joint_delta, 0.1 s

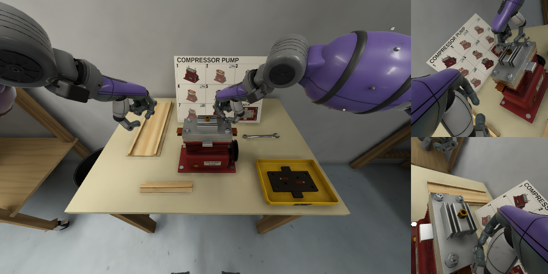R joints 122 47 -88 113 77 -58 26, 517 -65 186, 0 -1 -100, 71 70 0, 2, tips 16 34 107, 19 57 108, 6 45 63, -10 42 56. L joints 113 67 -68 131 77 -73 35, 453 165 232, 0 0 -100, -87 50 0, 9, tips 17 -30 106, 18 -64 108, 6 -44 74, -10 -40 66. Torso joints 380. Base. Head 0 48. Camera 181 1 477, 67 0 -74, 0 -100 0

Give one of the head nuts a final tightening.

R517490483541398443721498t504517490i504484489m500500500r500500500 L502499501500501498501499t500500500i500500499m500500500r500500499 T499 B500500500
